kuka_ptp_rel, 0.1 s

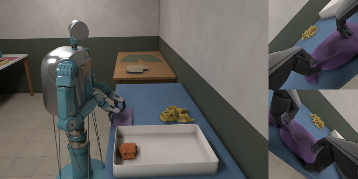R joints 0 18 -54 125 -30 -84 56, 311 -67 18, 9 0 -100, 100 -3 9, 50, tips 15 14 125, 21 79 125, 4 79 125. L joints 6 24 -54 126 -21 -82 57, 336 91 22, 9 0 -100, -100 2 -9, 3, tips 14 -36 125, 20 -54 126, 5 -54 125. Torso joints 344. Base. Camera 426 -1417 791, 1 93 -37, 100 -2 -2

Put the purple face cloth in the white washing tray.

R: PTP_REL {A1 0.18, A2 -0.11, A3 0.10, A4 -0.13, A5 0.15, A6 -0.02, A7 -0.11}
R: GRIP(45.3)
R: SET_thumb({thumb_x 0.1, thumb_y 3.4, thumb_z 0.7})
R: SET_index({index_x 0.1, index_y -3.3, index_z 0.1})
R: SET_middle({middle_x 0.0, middle_y -2.8, middle_z 0.1})
L: GRIP(0.0)
